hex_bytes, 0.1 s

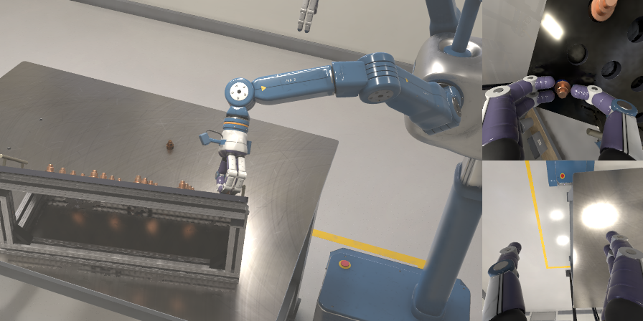R 298 837 1921, 0 100 0, -31 0 -95, 126, tips 0 -75 146, 12 74 147, -12 74 147. L 53 939 1135, -8 73 -68, -29 64 72, 22, tips 0 20 129, 12 -19 131, -12 -19 131. Camera 1220, 6 59 80, 100 -10 0

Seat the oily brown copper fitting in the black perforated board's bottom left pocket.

800800800800800800000800800800800800800800800800800800800800800800CD5800800800800800800800800800
